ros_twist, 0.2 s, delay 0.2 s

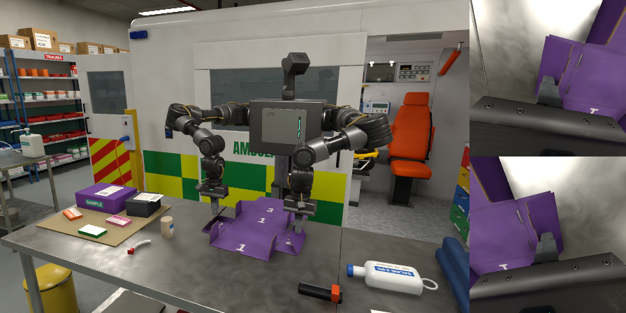R 493 -189 62, 0 2 -100, -2 -100 -2, 0. L 500 161 61, 1 -1 -100, -3 -100 1, 0. Base. Camera 1427 313 586, -88 -39 -26, -40 92 -1

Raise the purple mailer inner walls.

right_twist: {linear: {x: 0.001, y: -0.061, z: -0.053}, angular: {x: -0.21, y: 0.00, z: 0.00}}
right_gripper: {position: 0.000}
left_twist: {linear: {x: 0.004, y: 0.062, z: -0.048}, angular: {x: 0.23, y: 0.02, z: 0.00}}
left_gripper: {position: 0.000}
cmd_vel: {linear: {x: 0.000, y: 0.000}, angular: {z: 0.00}}
